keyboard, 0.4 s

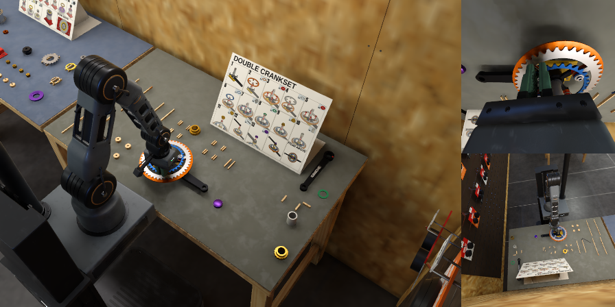R -235 1200 900, 0 100 0, -89 1 45, 8. Base. Camera 1273, 0 78 63, 100 0 0

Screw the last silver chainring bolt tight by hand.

> q1 z15
